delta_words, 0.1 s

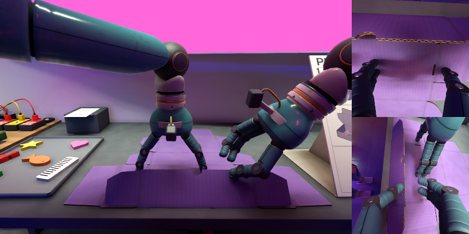R 111 183 294, -58 79 21, 1 -25 97, 28, tips 0 -22 145, 12 23 146, -12 23 146. L -10 230 345, 0 100 0, -100 0 2, 126, tips 0 75 145, 12 -73 146, -12 -74 147. Base. Head 0 17. Camera 247, 0 29 96, 100 0 0

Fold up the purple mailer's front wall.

R right 2 down 8 away 10 tipnear 1 cw 1 close 15t500505498i500500500m500500500 L left 1 down 12 near 2 tipnear 1 tipleft 2 close 10t500497502i500501501m500501501 B500500500
